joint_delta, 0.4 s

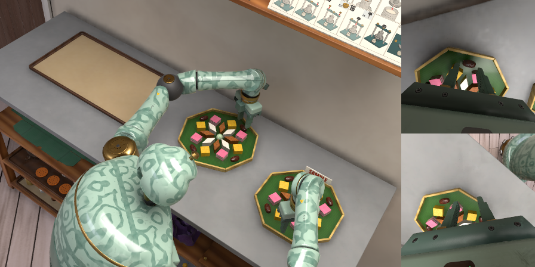R joints 126 20 -93 82 -115 117 120, 600 -83 94, -1 0 -100, -99 13 1, 42. L joints 122 51 -96 69 135 -117 69, 644 407 55, 0 1 -100, 20 -98 -1, 40. Torso joints 121. Base. Camera -7 -707 1377, 26 61 -74, 95 -31 8

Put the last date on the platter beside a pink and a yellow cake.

R507498499494503506493529 L574627487631562417554529
